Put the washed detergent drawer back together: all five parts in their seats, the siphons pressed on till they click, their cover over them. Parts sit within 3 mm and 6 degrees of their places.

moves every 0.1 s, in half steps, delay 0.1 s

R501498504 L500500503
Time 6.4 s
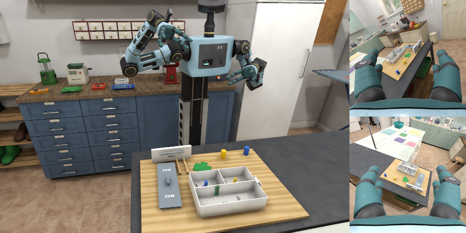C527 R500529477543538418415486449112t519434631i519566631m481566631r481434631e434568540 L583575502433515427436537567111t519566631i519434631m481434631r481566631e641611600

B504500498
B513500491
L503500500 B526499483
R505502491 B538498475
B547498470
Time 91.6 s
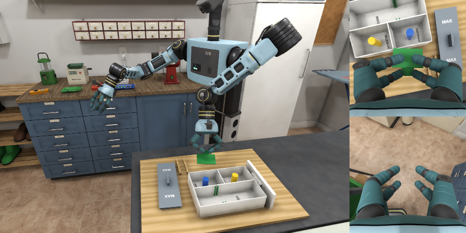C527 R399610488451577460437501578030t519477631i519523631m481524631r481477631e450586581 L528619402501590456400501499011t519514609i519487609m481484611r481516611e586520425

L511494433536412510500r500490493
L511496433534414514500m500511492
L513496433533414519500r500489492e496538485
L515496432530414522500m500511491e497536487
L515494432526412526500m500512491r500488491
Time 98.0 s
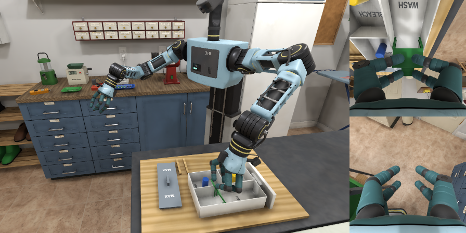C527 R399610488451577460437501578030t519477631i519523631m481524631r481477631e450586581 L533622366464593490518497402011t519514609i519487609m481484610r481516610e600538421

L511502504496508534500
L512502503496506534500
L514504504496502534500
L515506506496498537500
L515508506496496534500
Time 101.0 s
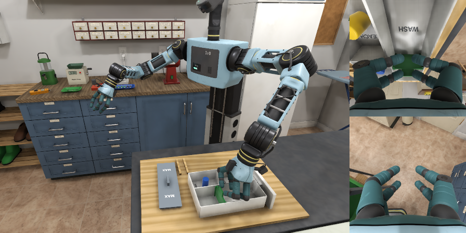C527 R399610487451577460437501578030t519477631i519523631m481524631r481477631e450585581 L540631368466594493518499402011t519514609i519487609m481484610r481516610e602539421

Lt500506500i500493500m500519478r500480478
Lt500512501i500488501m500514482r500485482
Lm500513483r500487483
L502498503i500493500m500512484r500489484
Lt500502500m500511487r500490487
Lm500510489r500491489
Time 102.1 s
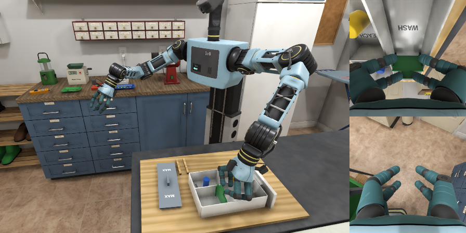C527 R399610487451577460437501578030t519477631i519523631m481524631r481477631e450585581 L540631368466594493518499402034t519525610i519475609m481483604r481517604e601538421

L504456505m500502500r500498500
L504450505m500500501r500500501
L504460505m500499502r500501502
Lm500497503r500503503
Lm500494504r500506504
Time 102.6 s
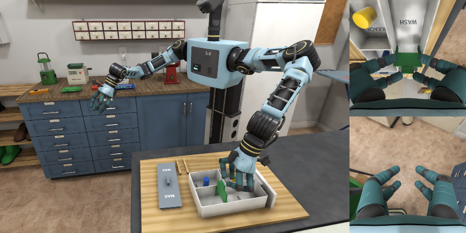C527 R399610487451577460437501578030t519477631i519523631m481524631r481477631e450585581 L541622368466594493518499402034t519525610i519475609m481483605r481517605e605535423

Lm500493504r500507504
L501498502
Lm500496501
L501492504
L499482506496500501500r500501500
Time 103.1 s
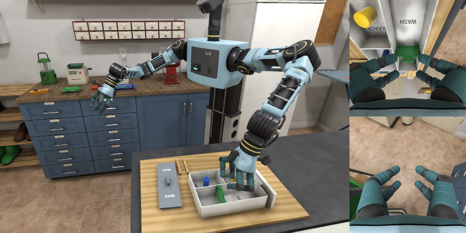C527 R399610487451577460437501578030t519477631i519523631m481524631r481477631e450585581 L541622368466594493518499402034t519525610i519475609m481475609r481524610e605535423

L499472508484502505500
L494464515466506512500
L489460522451508519500e546460532
L484460525442510523500e517426535
L487464526445510524500e436374533
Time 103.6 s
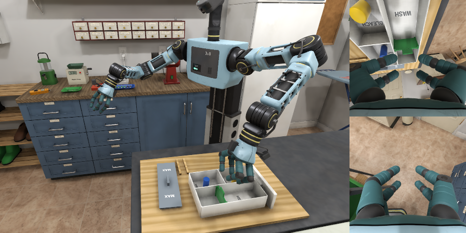C527 R399610487451577460437501578030t519477631i519523631m481524631r481477631e450585581 L539616369459588475516479403034t519525610i519475609m481475609r481525610e612532426

L488472527458510521500e354354532
L490480523473508514500e340388527
L490486513483506508500e392444519
Le455482508
hold
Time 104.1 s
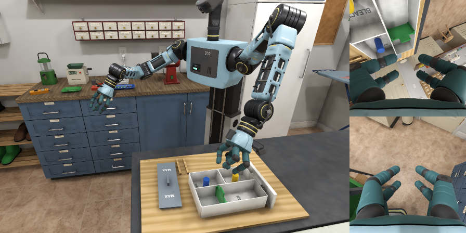C527 R398610488451577460437501578030t519477631i519523631m481524631r481477631e450585581 L537611372448574456514457411034t519525610i519475609m481475609r481525610e591508433

hold
hold
hold
hold
hold
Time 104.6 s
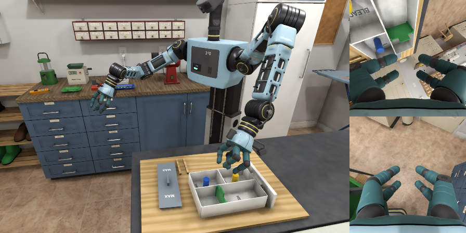C527 R399610487451577460437501578030t519477631i519523631m481524631r481477631e450585581 L537611372448573456514457411034t519525610i519475609m481475609r481525610e589508433

L498498501
hold
hold
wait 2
L501498502
L499492498500502503500
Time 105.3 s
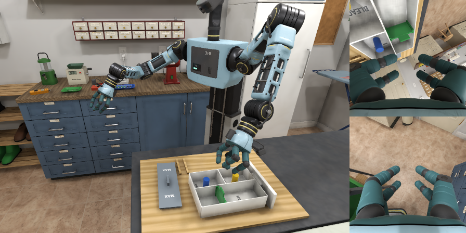C527 R399610487451577460437501578030t519477631i519523631m481524631r481477631e450585581 L536611372448573456514457411034t519525610i519475609m481475609r481525610e589508433

L495486497498504507500e516506498
L489476493497506512500e523508497
L488470492495510517500
L484462490493512521500
L483456488491516525500e556524496
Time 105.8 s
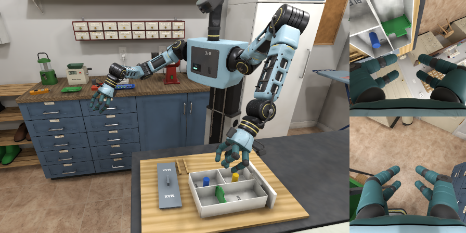C527 R399610487451577460437501578030t519477631i519523631m481524631r481477631e450585581 L535608371442569457514456411034t519525610i519475609m481475609r481525610e593509433

L483452491490520526500e563530496
L482452494491522527500e570540495
L482452499491526527500e572548494
L482456504491528527500e573560496
L482460509490530526500e570570495
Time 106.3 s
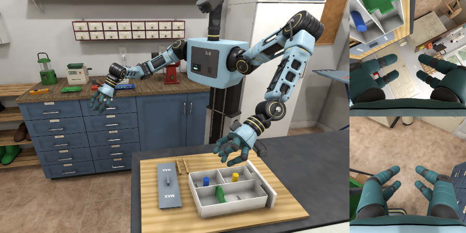C527 R399610487451577460437501578030t519477631i519523631m481524631r481477631e450585581 L530598369425554463509453412034t519525610i519475609m481475609r481525610e607515432

L484470515490532523500e565580495
L483480521489534519500e559588494
L483494524491534515500e548596493
L479508525489534509500e538604493
L476520524490532503500e524610491
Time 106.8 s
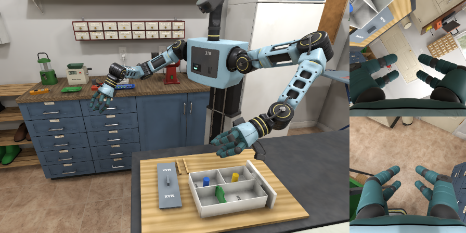C527 R399610487451577460437501578030t519477631i519523631m481524631r481477631e450585581 L526592371410539479497448415034t519525610i519475609m481475609r481525610e621531431

L472530522489530496500e508608488
L465540517488526492500
L459548512486520486500
L454550506486514483500
L449548500485510478500
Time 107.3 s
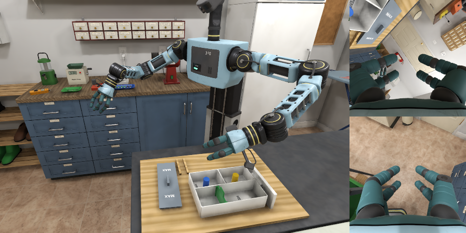C527 R399610487451577460437501578030t519477631i519523631m481524631r481477631e450585581 L519598375408540496478442421034t519525610i519475609m481475609r481525610e622554429

L445544492485506478500
L442538488483502478500e440568486
L442530485483498478500e439558487
L442522482482494481500e439550490
L445514479484490482500e440540492
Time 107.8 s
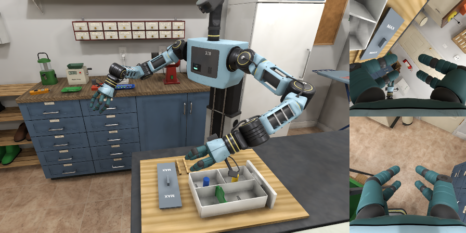C527 R399610487451577460437501578030t519477631i519523631m481524631r481477631e450585581 L507608373415552495466438429034t519525610i519475609m481475609r481525610e612571427

L451508480483490485500e443532492
L457502481484490487500e449524494
L465498485487490490500e458518495
L472496487489492493500e463514496
L481496492493494495500e473510498
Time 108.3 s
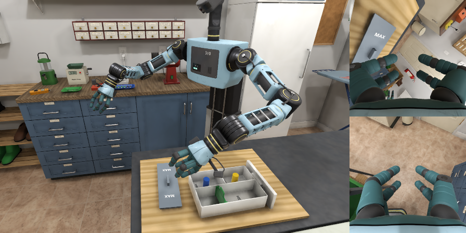C527 R399610487451577460437501578030t519477631i519523631m481524631r481477631e450585581 L497610369422560484463435434034t519525610i519475609m481475609r481525610e601577425

L489496496495496497500
hold
L500498503
hold
hold
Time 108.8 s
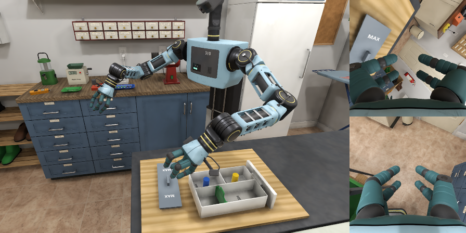C527 R399610487451577460437501578030t519477631i519523631m481524631r481477631e450585581 L494610367424561480464433435034t519525610i519475609m481475609r481525610e597578425

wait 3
L504498502
hold
hold
L502498503
hold
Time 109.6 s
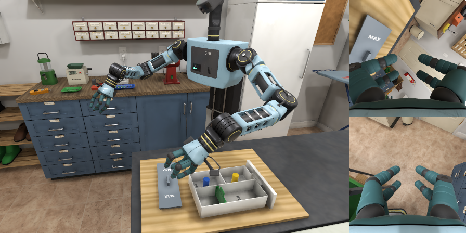C527 R399610487451577460437501578030t519477631i519523631m481524631r481477631e450585581 L495610367424561480464433435034t519525610i519475609m481475609r481525610e598578425

hold
L501494504500500497500i500501500m500501500r500499500
L501492507498502491500t500494496i500510495m500510495r500490495
L497492512491508479500t500496500i500503500m500504500r500497500
L496498518485512466500t500492496i500512494m500512494r500488494
L494510528478516446500t500501501i500499501m500499501r500501501
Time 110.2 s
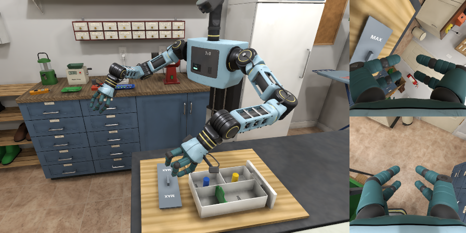C527 R399610487451577460437501578030t519477631i519523631m481524631r481477631e450585581 L494609368428566480457434438025t519521608i519480608m481480608r481520608e597577424

L493520533472520433500t500501501i500498502m500497502r500502502
L493530536465522423500i500495503r500505503
L491534537459524420500
L493536539455524421500
L491536540453526422500
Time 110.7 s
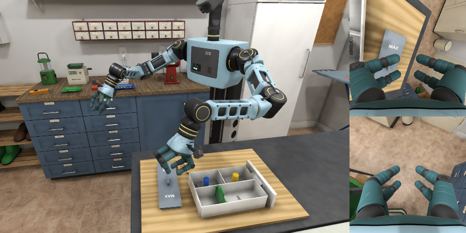C527 R399610487451577460437501578030t519477631i519523631m481524631r481477631e450585581 L494616375464588470420454461026t519521609i519479609m481479609r481521609e585574422

L491538540452524426500
L493540539452524430500
L495540535457520442500
L497536528464516455500
L499530518476510470500e460502511
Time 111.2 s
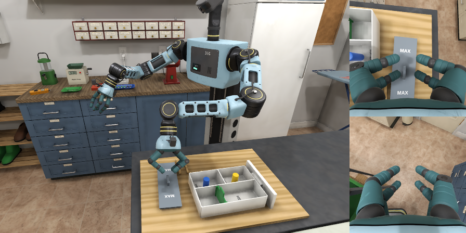C527 R399610488451577460437501578030t519477631i519523631m481524631r481477631e450585581 L493625381501582443401491486026t519521609i519479609m481479609r481521609e569575424

L500522510488506484500e474496506
L501512504495502494500
hold
hold
hold
